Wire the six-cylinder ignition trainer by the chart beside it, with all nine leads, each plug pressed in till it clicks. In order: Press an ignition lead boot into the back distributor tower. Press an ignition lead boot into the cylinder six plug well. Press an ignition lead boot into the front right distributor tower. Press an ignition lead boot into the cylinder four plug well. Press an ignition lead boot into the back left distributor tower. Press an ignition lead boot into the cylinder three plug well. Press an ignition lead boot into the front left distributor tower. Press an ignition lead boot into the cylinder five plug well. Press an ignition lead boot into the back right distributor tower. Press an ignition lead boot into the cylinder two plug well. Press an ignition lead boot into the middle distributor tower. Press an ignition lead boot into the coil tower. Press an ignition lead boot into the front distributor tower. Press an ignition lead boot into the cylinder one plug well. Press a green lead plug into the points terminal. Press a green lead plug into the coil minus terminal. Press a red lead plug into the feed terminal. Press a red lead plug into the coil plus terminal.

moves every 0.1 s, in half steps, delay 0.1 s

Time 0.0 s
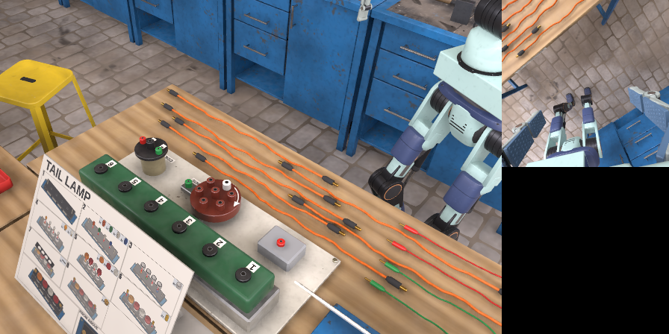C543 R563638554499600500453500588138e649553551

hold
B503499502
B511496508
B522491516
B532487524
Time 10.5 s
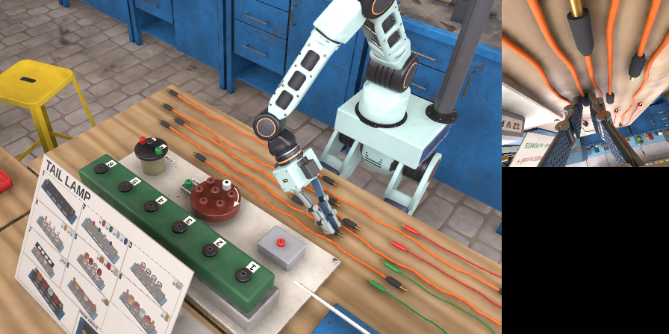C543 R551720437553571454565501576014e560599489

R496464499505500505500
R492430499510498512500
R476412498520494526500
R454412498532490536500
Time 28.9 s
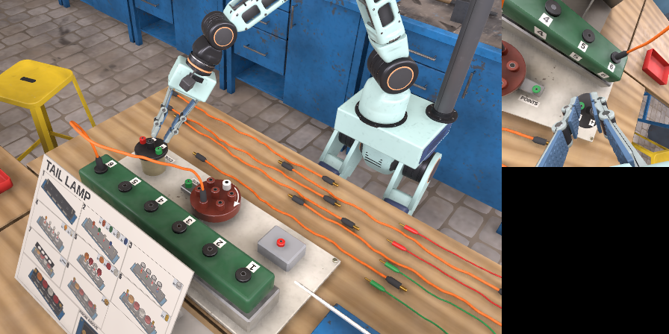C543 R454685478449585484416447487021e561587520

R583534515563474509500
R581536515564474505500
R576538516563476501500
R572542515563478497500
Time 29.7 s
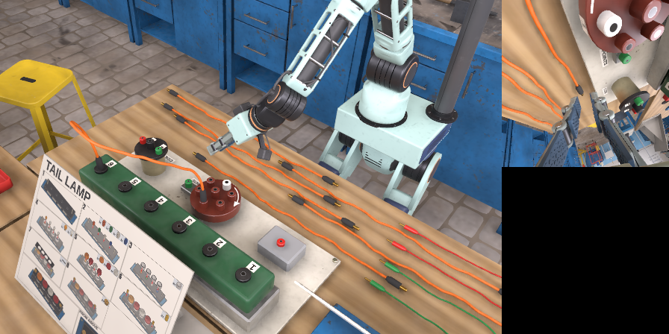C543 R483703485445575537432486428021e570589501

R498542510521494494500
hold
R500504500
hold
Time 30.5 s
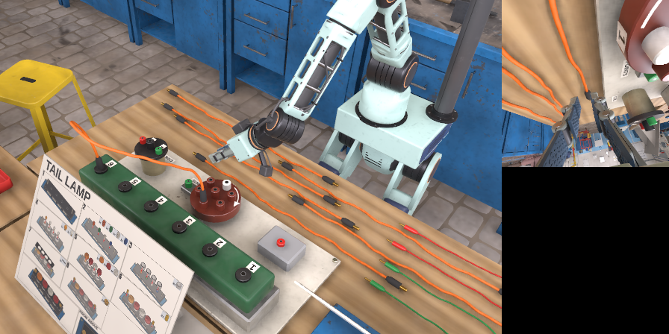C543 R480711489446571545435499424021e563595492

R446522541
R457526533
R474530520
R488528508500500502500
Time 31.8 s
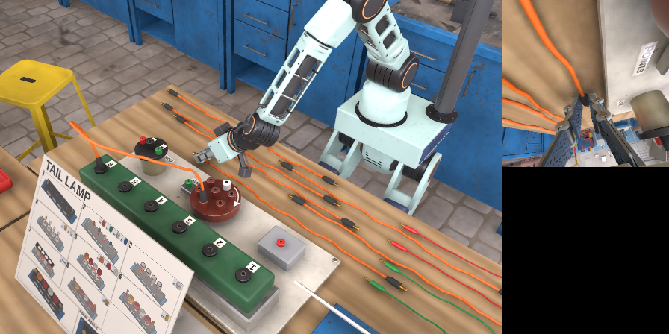C543 R470720496446570546434499425014e555602489

hold
R500484500496502497500
R500454500493504493500
R498430498483512483500
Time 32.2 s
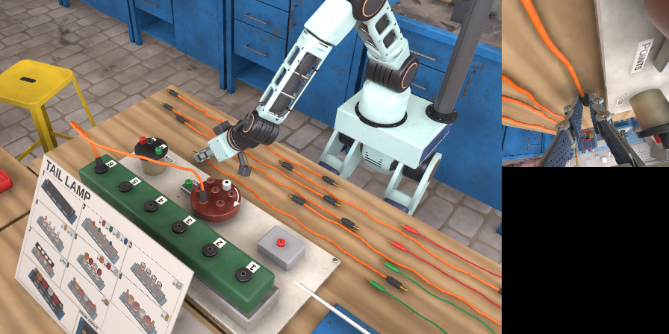C543 R470718496448572546433499426014e555601490

R497426495471522470500
R498432487462526463500
R502436480456526462500
R503438472451528465500
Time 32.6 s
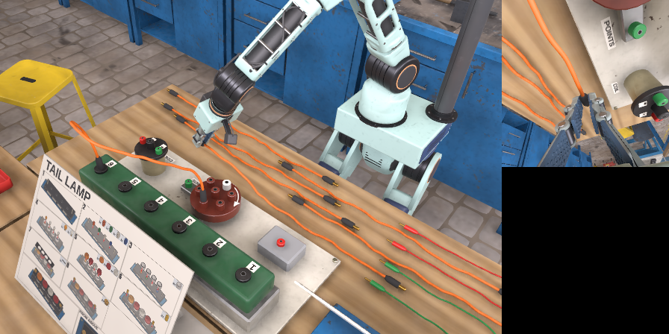C543 R470702494471590534423499437014e555594505

R506442467449528466500
R509446463449528468500
R509450461448528472500
R510456457448528474500
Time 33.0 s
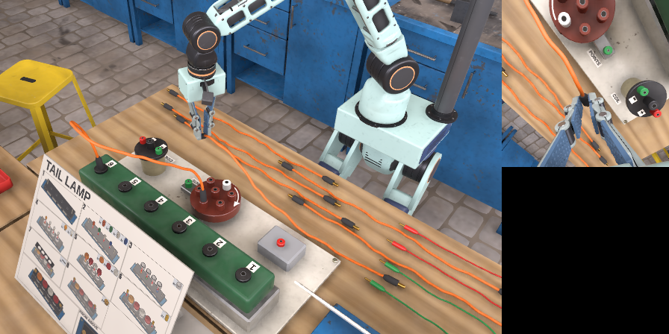C543 R472690487498600502411499454014e551593517

R512460453445528476500
R515468450445528480500
R518480444444528484500
R519502442443526488500
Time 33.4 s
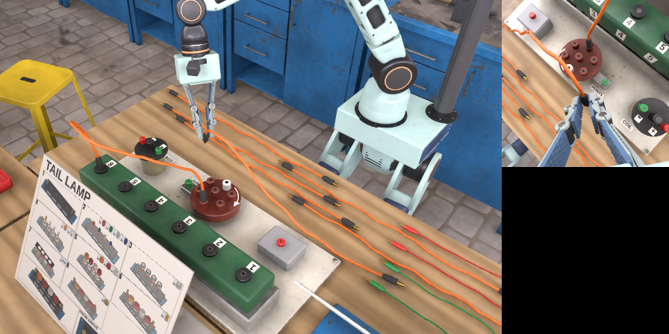C543 R475682477509592462403499474014e549593525

R516528444441526489500
R510544453453524491500
R505552460474514495500
R503542470492506499500
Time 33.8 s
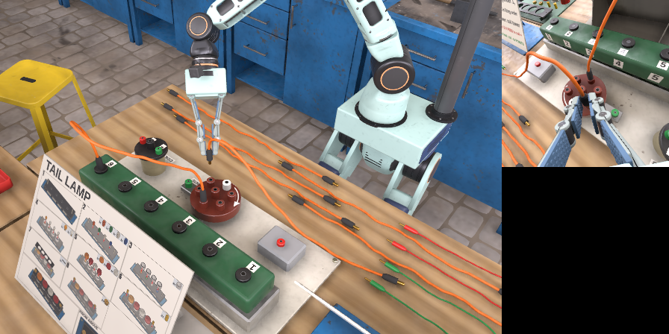C543 R477688466506572431400500491014e548594533

R502522486498502500500
R502504498
hold
hold
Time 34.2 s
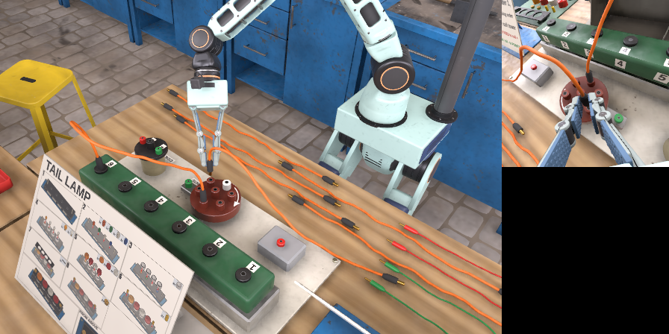C543 R478692463505570429400499492014e545595534

R500512500
R500520500498500500500
R500520500
R500512500
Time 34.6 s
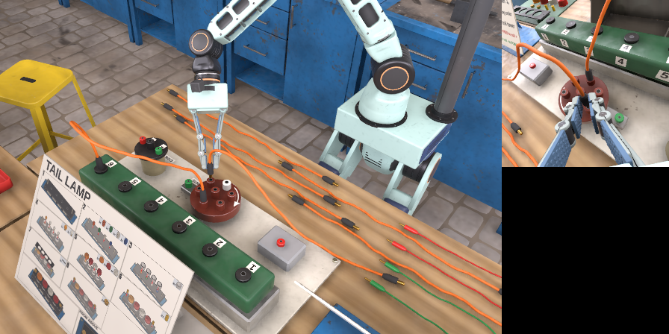C543 R478695463505570429400500492014e543597534

R500512500
R500516500
hold
R500504500
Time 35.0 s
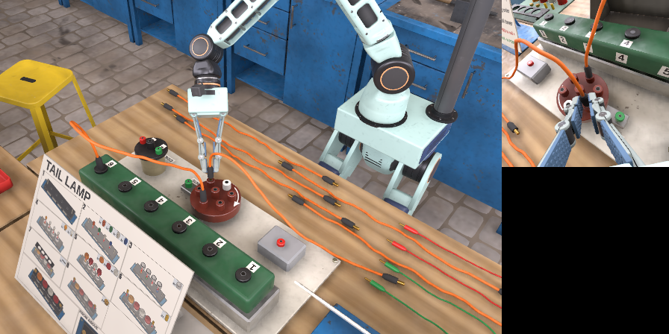C543 R478697463505570429400500492014e542597534

hold
hold
R500514500
R500526500
R500528500
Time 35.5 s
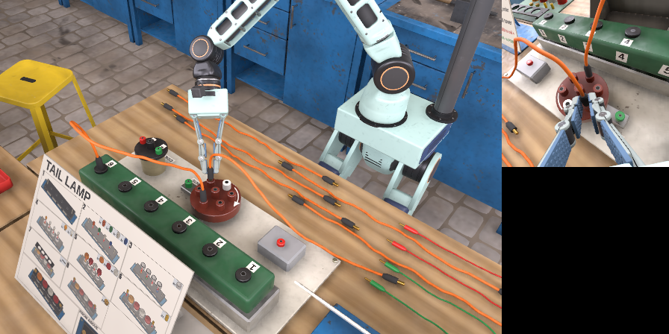C543 R478699463505569428400499492014e541598535

R500526500
R500522500
R500518500
R500508500
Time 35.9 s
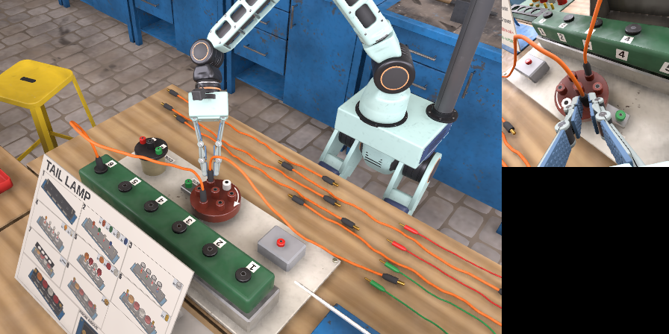C543 R478700463505569428400499492014e540599535

R500498500
R500494500
hold
hold
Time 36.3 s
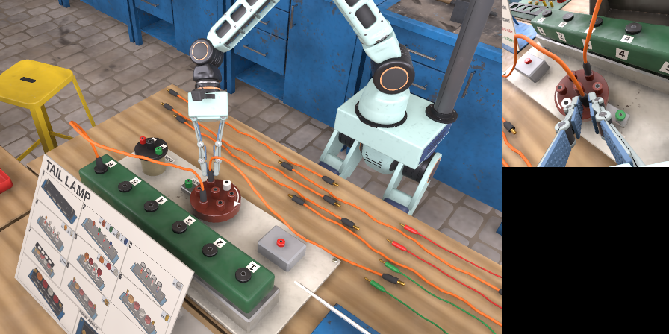C543 R478700463505570429400500492014e541599535

hold
hold
R500496502500500500514
R500496502500500500507
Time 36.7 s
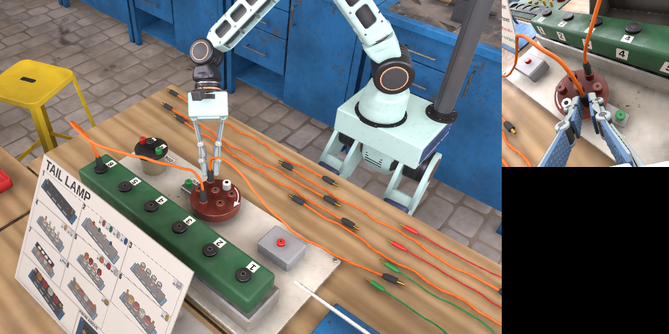C543 R478700463505570429400500492014e541598535

hold
hold
R500492510
R499474526
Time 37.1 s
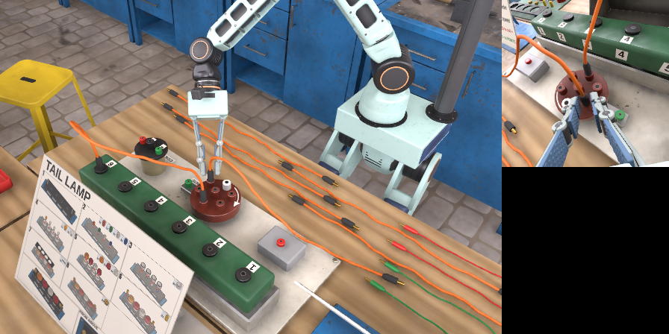C543 R478699464505570429400500492021e541598534

R513454531501506492500
R539442521502516476500
R561446499507524461500
R571460476511530451500
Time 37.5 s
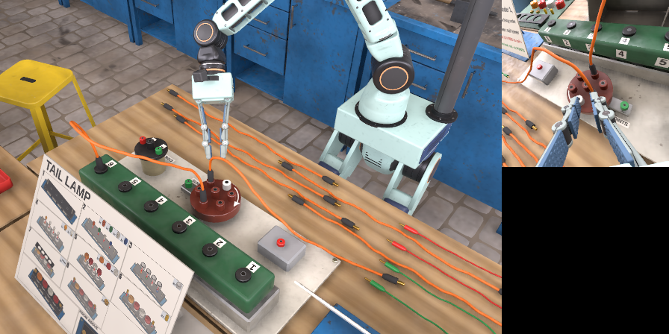C543 R483689469507570429401511501021e548593535

R575476459511532449500
R578484453513534450500
R576490453515534450500
R576496451515536448500
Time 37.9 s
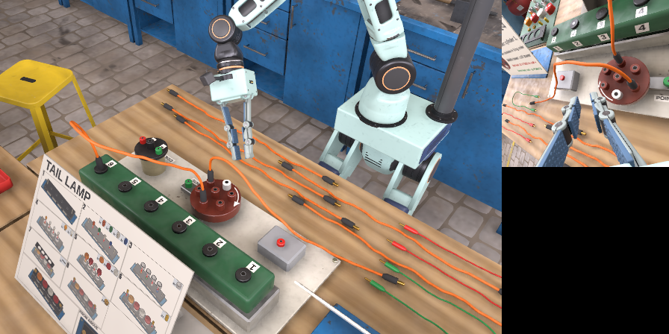C543 R499684460517573433415545527021e558588530

R572500452517536450500
R574504450519536451500
R572506452519534453500
R572510452521536453500
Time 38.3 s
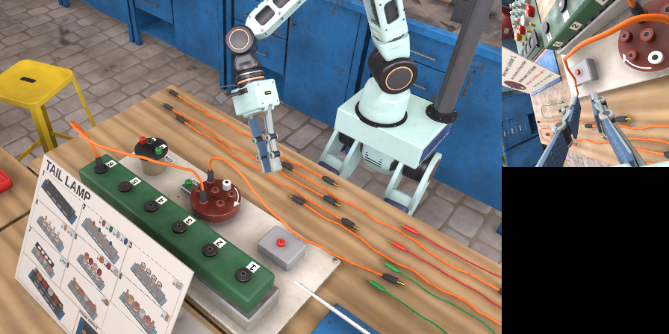C543 R518685448527573438452567557021e564585524

R570510452522536455500
R572512450523536453500
R570514452524536456500
R570518452526536456500
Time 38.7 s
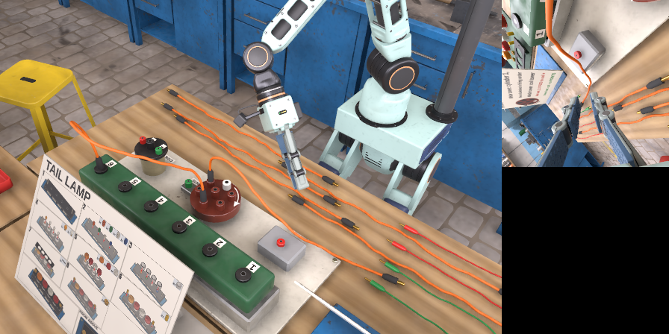C543 R533687438536573442493564577021e566585519

R570518452528536456500
R568520451530536457500
R568524451530536459500
R565528453529536461500
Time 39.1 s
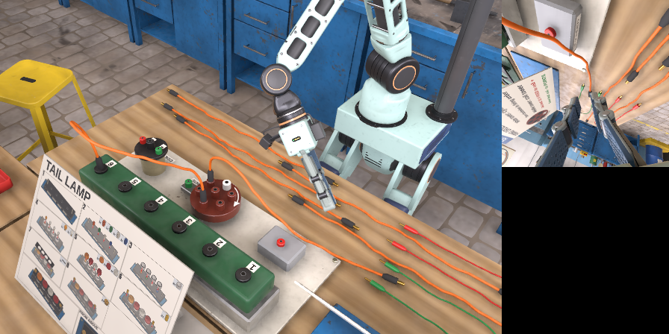C543 R548692427544573448532542585021e565587513

R561532452531536461500
R557538453533534461500
R548544462530530467500
R533546473520522477500
